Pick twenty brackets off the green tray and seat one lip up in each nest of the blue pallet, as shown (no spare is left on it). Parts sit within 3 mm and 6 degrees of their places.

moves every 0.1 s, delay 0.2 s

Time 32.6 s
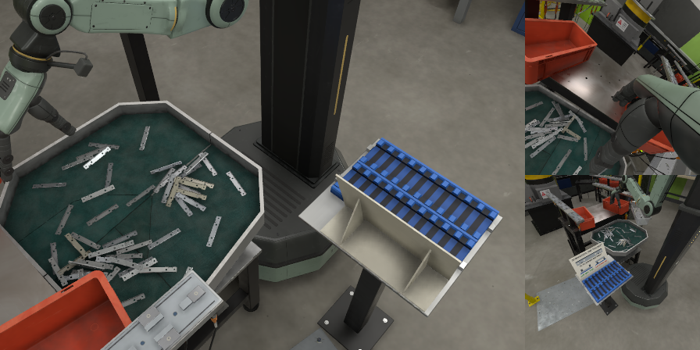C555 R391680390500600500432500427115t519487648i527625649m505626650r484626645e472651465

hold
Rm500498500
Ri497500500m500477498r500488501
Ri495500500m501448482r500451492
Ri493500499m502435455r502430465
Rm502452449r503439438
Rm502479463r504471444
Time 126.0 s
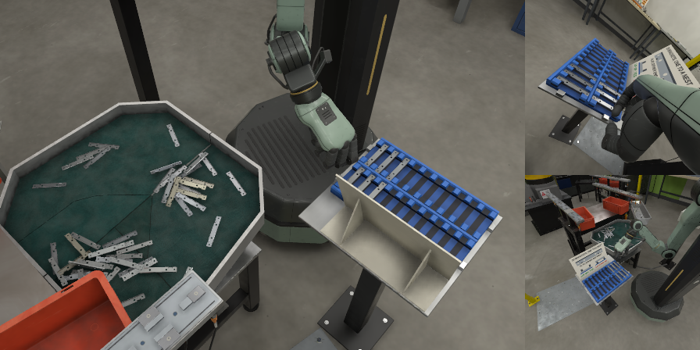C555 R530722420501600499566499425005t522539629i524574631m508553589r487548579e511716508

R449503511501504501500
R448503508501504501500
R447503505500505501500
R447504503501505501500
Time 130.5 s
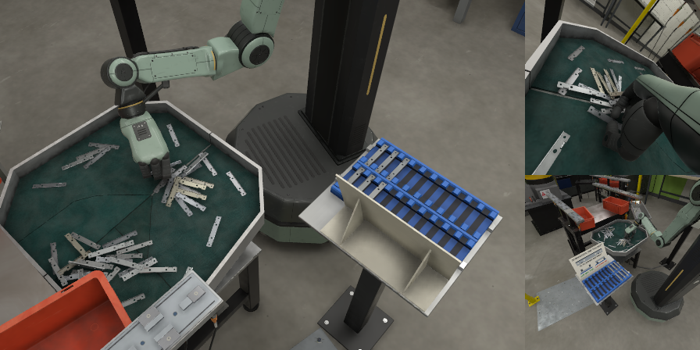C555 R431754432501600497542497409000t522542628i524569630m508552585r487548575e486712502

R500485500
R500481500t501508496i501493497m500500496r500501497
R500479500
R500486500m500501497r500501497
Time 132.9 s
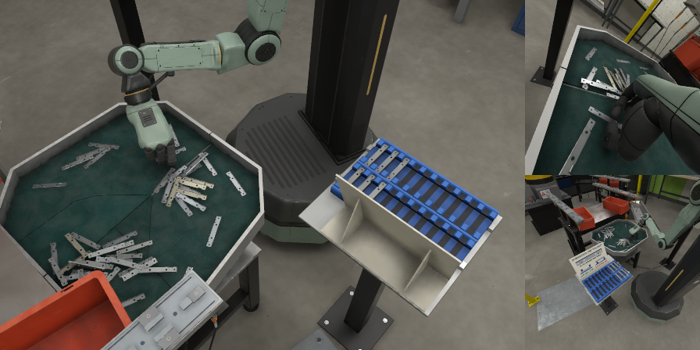C555 R432755443501600497542496409003t522540628i524570630m508554576r487552567e490713507

Rt500496500i499506500m500500507r500497508
R501500500i499501500m499500507r500498508
R504500502t501500500i500499500m499499507r500499506
R506500503t501504499i501496499m500499504r500500503
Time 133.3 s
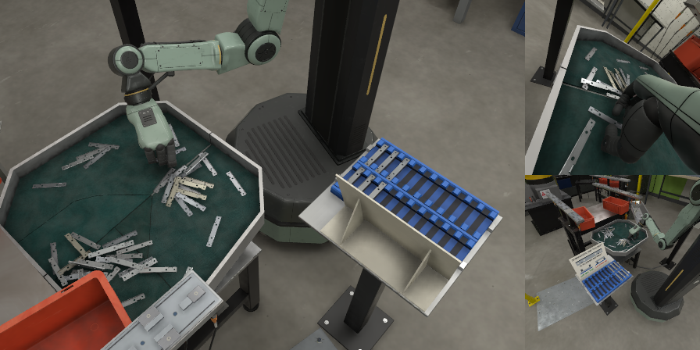C555 R432755443501600497542496409011t522536628i523577630m508554583r487549574e490713507

R507501504t501506498i501494498m500499498r500501497
R507502504t500506498r500500496
Rt500504499m500500496r500500496
R501500501t499497502i499503502m500500503r500500504
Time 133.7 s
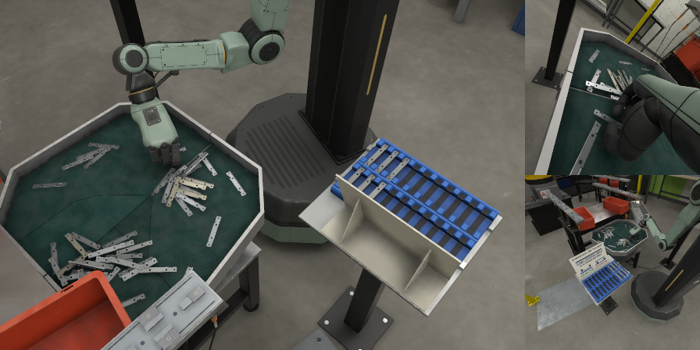C555 R435755444501600497542497409004t523540627i524573629m508552586r487549576e493714508

Ri499501502m500500505r500500505
R500500500t499499502i500497502m500500505
Rt500504501
Ri501496501
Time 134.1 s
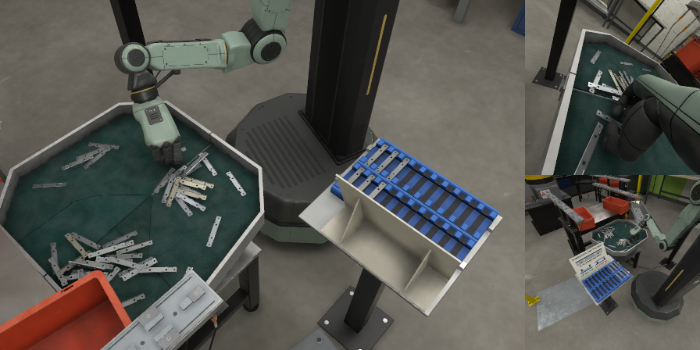C555 R435755445501600497542496409004t522539628i524573630m508552588r487548579e494714508

Rt500505500i501495500
Rt500504500
Rt500500499i500499499
Rt500503498i500497498m500500498r500500498
Rt501505497i501495497m500500496r500500496
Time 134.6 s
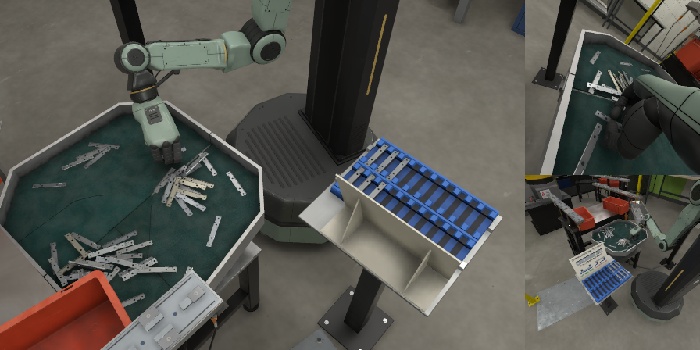C555 R435755445501600496542496409000t522543629i525569631m508552589r487548580e494714508

hold
Ri501494497m500500496r500500496
R500498500m500500496r500500497
R500494501m500500496r500500497
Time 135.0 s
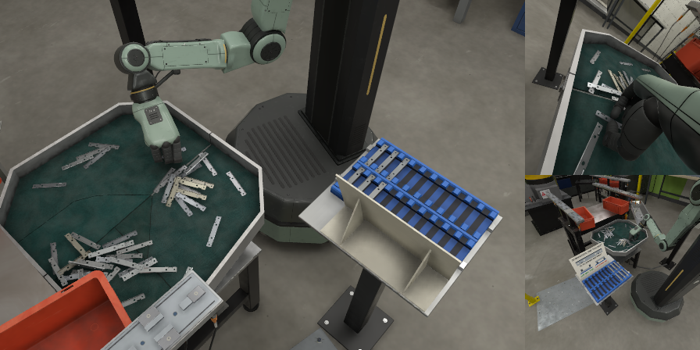C555 R435755445501600497542496409000t523543628i525569630m508552586r487549576e494714508

R500490500m500500496r500501497
R500486500
R500481500t500506497m500500496r500501497
R500479500
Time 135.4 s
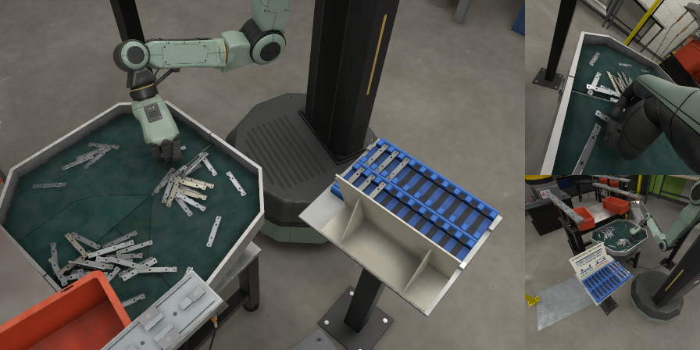C555 R435752445501600497542496409000t523543629i525569630m508552581r487549572e493714508

R500486500m500501497r500501497
hold
hold
Rm500501499r500501499
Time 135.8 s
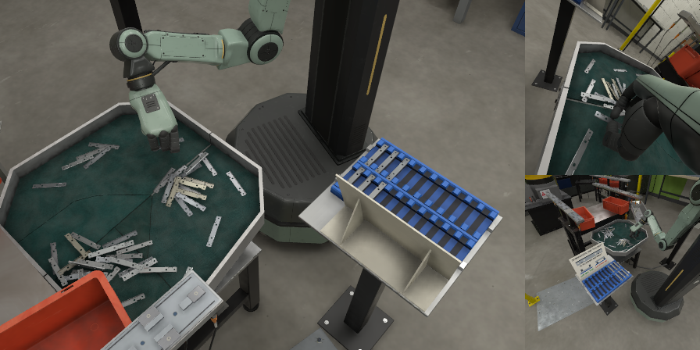C555 R435745445501600497542497409000t522543629i525569630m508553577r487550569e492714507

R502499499
R513495497
R526490494500499499500
R536485490500498499500
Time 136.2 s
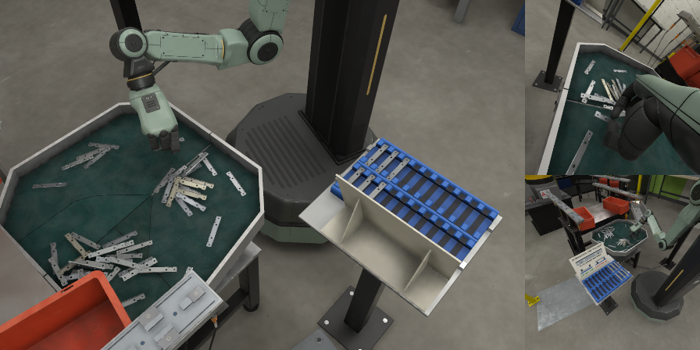C555 R436744445501600497542496409000t522543629i525569630m508554576r487551568e492714507

R542483489500498499500
R546482489500497499500
R548482488500497499500
R549482487500497499500
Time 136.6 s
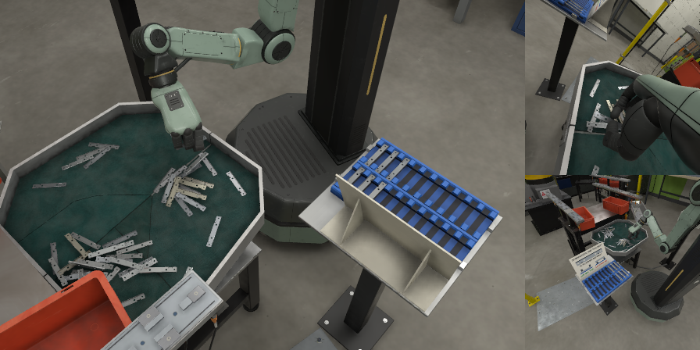C555 R453737441502600497544497410000t522543629i525569630m508554576r487551568e499715509

R550483487500496499500
R550486487500496499500
R550488488500496498500
R550489487500496498500
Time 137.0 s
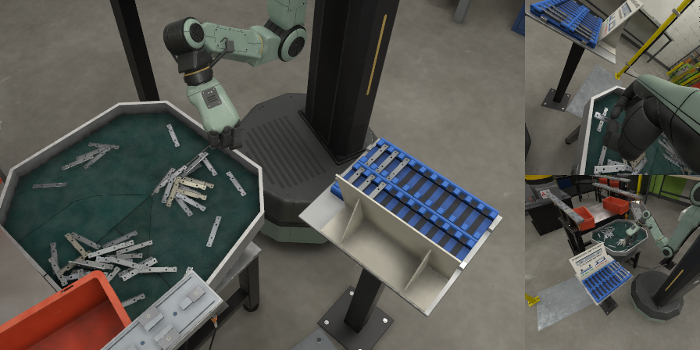C555 R476730435502600498549498413000t522543629i525569630m508554576r487551568e507716513

R551491487499496498500
R552493487499496498500
R552495487500496498500
R551496486500496498500
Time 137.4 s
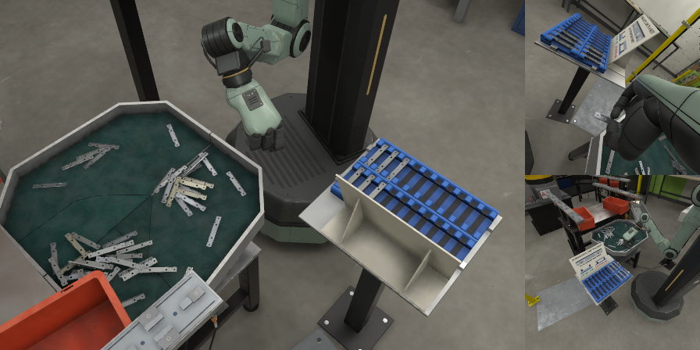C555 R499725430503600499554497416000t522543629i525569630m508554576r487551567e511716516

R551497486499496498500
R552497487499496499500
R552497487500496499500
R552498486500496498500
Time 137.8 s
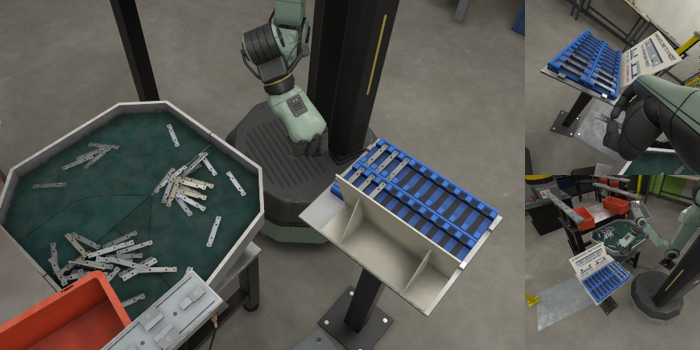C555 R522723424503600500559498419000t522543629i525569630m508554576r487551567e511716516

R552498486499496498500
R552498487499496498500
R552499488500496498500
R551500488500497499500
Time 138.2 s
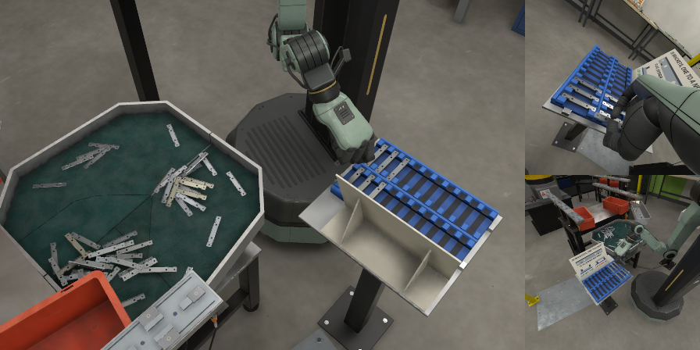C555 R548722418504600500564497424000t522543629i525569630m508554576r487551567e512716508

R548501489499498499500
R541505491499498498500
R534510492500498498500
R525514494
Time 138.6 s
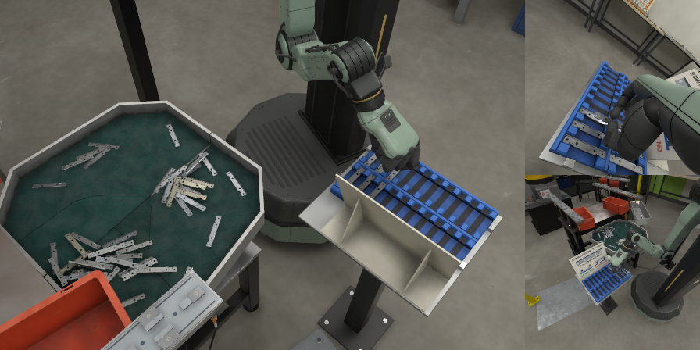C555 R567723415505600501567497426000t522543629i525569630m508554576r487551567e516715501

R517515496
R508509498
R502503499
hold
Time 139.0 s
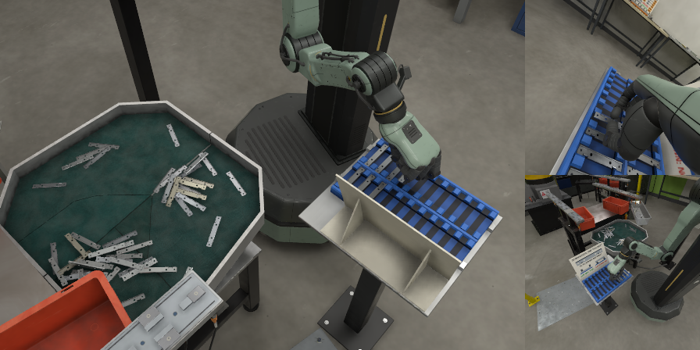C555 R577728413505600501568497427000t522543629i525569630m508554576r487551567e519714499

hold
hold
hold
R499500499501502498500
R499500499502503497500
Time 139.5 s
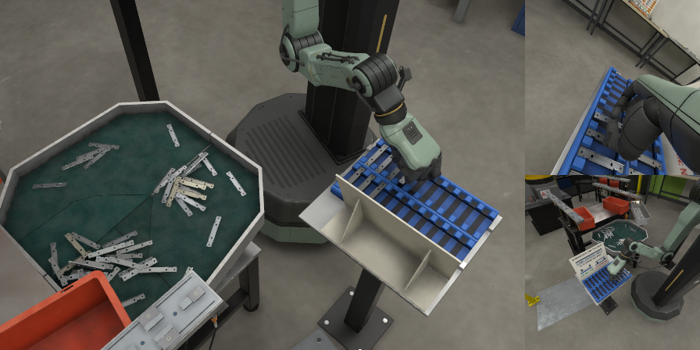C555 R577729413506600501568497427000t522543629i525569630m508554576r487551567e519714499

R500504500
R501507500
R500508500
R500506500
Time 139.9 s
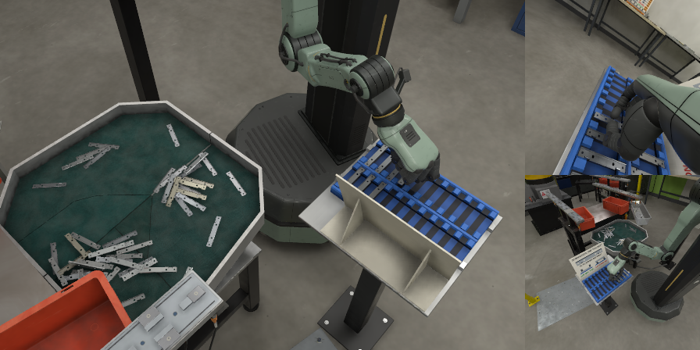C555 R577730412509600503566496425000t522543629i525569630m508554576r487551567e518715500

R500504500
R500503500t501505498i500496499
Rt500502499i500499499
Rt500499500i500501500
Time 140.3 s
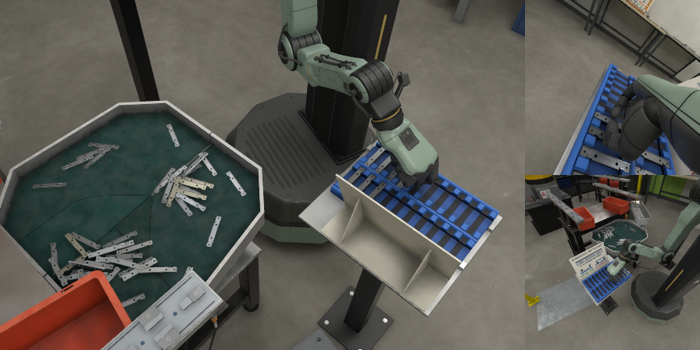C555 R577732412509600503566496425000t522543629i525569630m508554576r487551567e518715501

hold
R500502500t500498501i500501500
Rt500498501i500502500
Rt500496501i500503500
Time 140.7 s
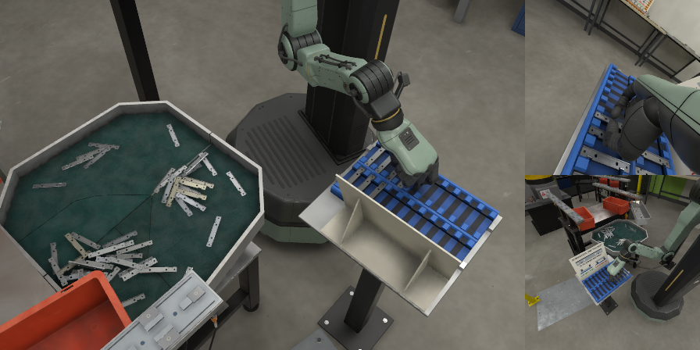C555 R577732412509600503566496425000t522543628i524570631m508554576r487551567e518715501

Rt500495501
Rt500494501
hold
hold
Rt500496502
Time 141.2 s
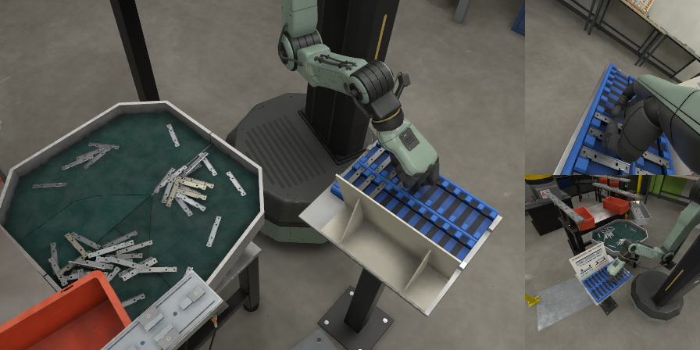C555 R577732412509600503566496425004t522540628i524572631m508554576r487551567e518715501

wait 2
R499497502
R498490502500500501500t500495503i500501500
R491482501498501505500t500498501m500500501r500499501
R482478502497501508500t500502500m500499506r500498506
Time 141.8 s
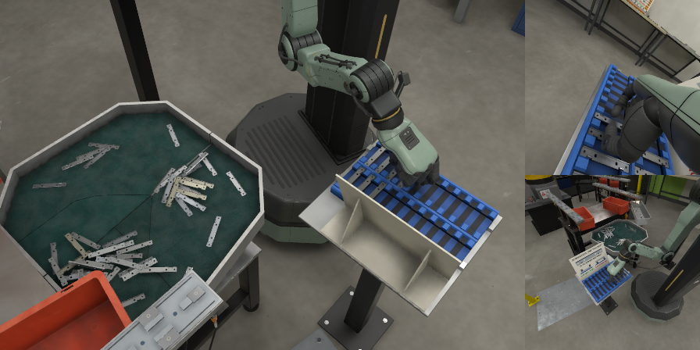C555 R577731413508600503566497425008t522536629i524573631m508554576r487551567e518715501

R468482503499505506500t500503499m500498509r500497508
R455488502500509502500t500503499i499501500m500498509r500498508
R448494502500512501500m500500507r500499506
R446499503501514501500m500500505r500500504
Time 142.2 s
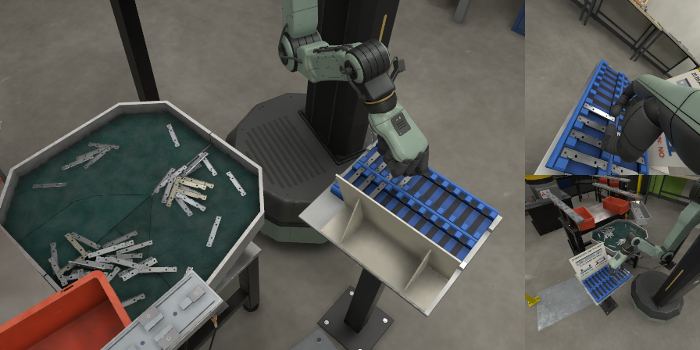C555 R566723413500600500562499421007t522537630i524573631m508552583r487549574e518714500

R445501503501515501500
R445502502500515501500
R445502502500516501500r500500501
R445503502500517501500
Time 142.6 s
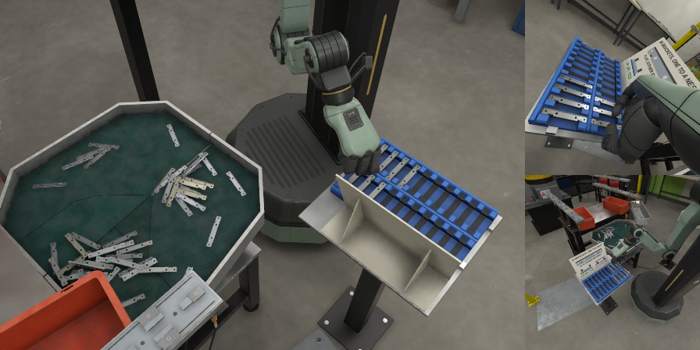C555 R539722414501600500541499409006t522538629i524575631m508552589r487548579e512716509

R445504501500517501500
R445503501500517501500
R444504501501518501500
R444505501501518501500
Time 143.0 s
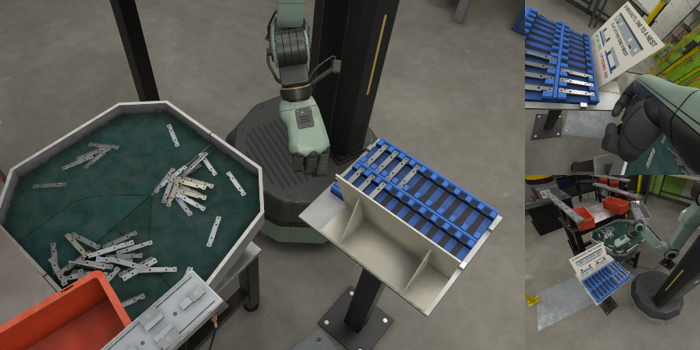C555 R518723414501600499520499402006t522538629i524575631m508552589r487548580e511716513

R445507500500517502500
R446508500500517502500
R446510501500517501500
R445512501500517501500
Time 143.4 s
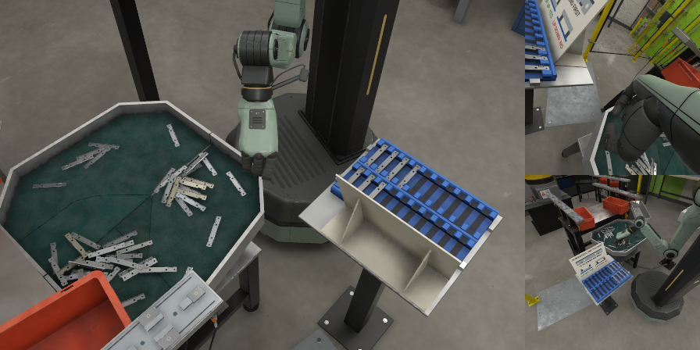C555 R493726414501600500494500400006t522538629i524575631m508552589r487548580e510716514

R446514501500517501500
R447515500500516502500
R449516500500514502500
R452516501500512501500
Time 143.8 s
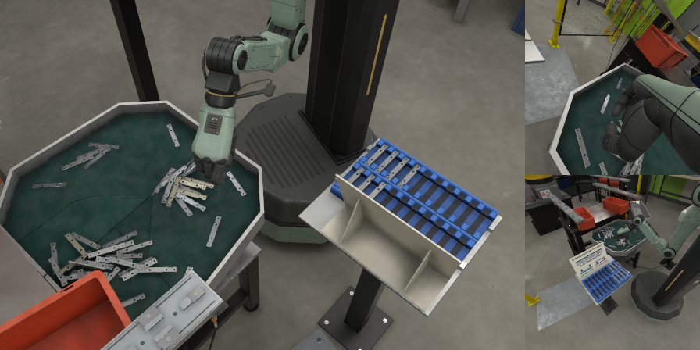C555 R467732414501600500466500406006t522538629i524575631m508552589r487548580e508716511

R457515501500511501500
R463513500500509501500
R471511500500505501500
R478508500
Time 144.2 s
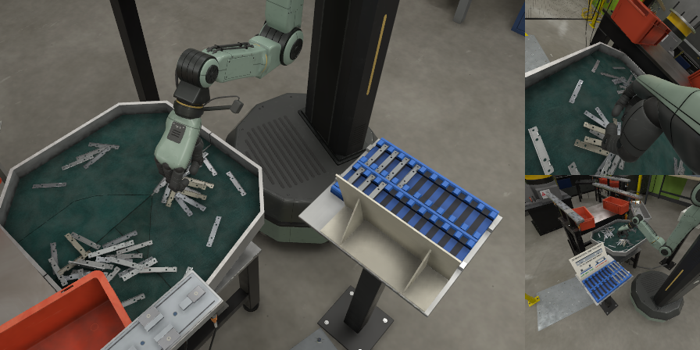C555 R449738414501600500452501412006t522538629i524575631m508552589r487548580e505716508

R487504500500501501500
hold
hold
R500500500
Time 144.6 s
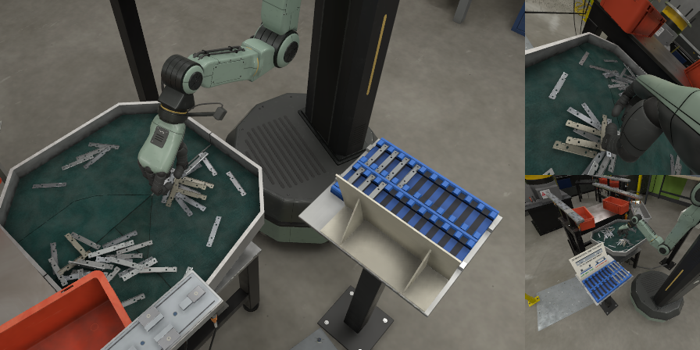C555 R441741414501600500450501414006t522538629i524575631m508552589r487548580e502715505

R502501499
R511506493499500501500
R521511487
R528514484499500501500
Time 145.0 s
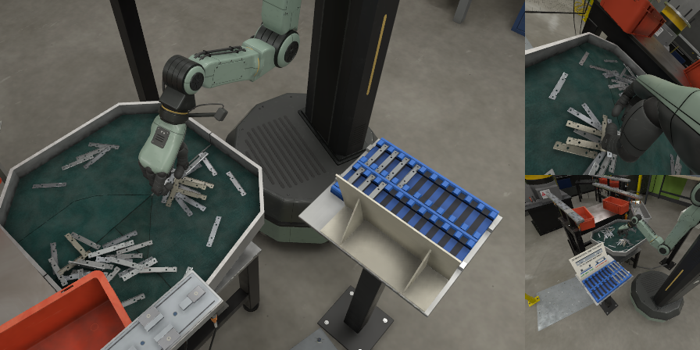C555 R442741414500600500450500414006t522538629i524575631m508552589r487548580e502715505

R529516482498500501500
R524518485
R518518490498500500500
R510517495
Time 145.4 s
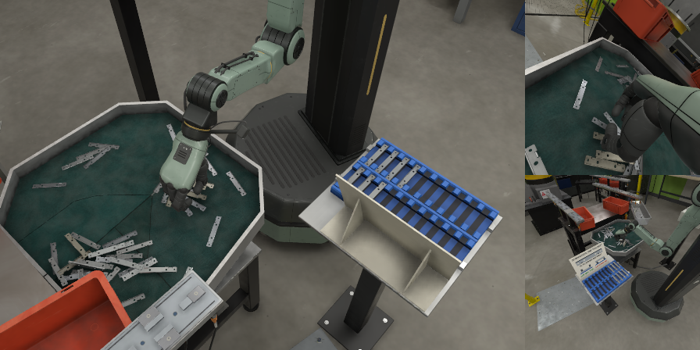C555 R454748406498600498450498414006t522538629i524575631m508552589r487548580e506716508

R503513498
R500507500
R500502500
hold
